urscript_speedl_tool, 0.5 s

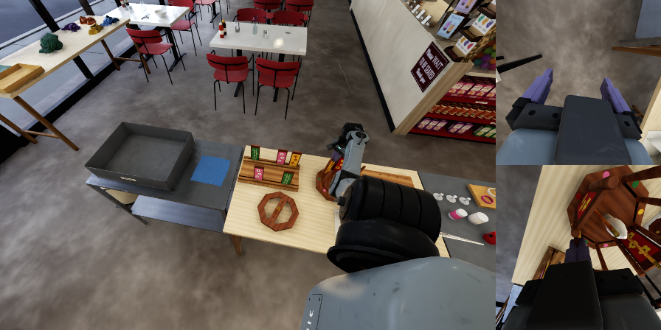R 474 808 611, 0 100 -1, 52 -1 -86, 5. L -176 731 -178, -17 98 7, 41 0 91, 94. Base. Head -66 55. Camera 980, 0 82 57, 100 0 0

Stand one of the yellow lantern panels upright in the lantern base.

speedl(in_tool([0.000, 0.000, 0.007, 0.01, 0.00, 0.00]), a=5) # right
rq_move(190) # right
speedl(in_tool([0.000, 0.000, 0.000, 0.00, 0.00, 0.00]), a=5) # left
rq_move(0) # left
set_base([0.000, 0.000, 0.000])
set_head([0.00, 0.00])
